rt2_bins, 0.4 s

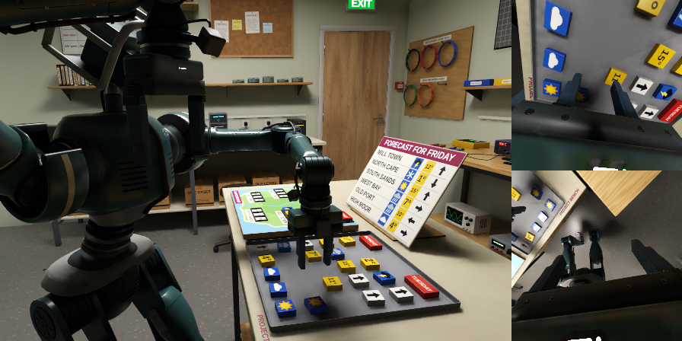R 358 -214 366, 0 0 -100, 0 -100 0, 110. L 491 83 72, 0 0 -100, 80 60 0, 50. Base. Camera 648 -583 433, -40 89 -22, 92 40 -2

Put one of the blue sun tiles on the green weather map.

0 128 128 128 128 128 128 0 141 79 112 128 128 128 139 128 128 128
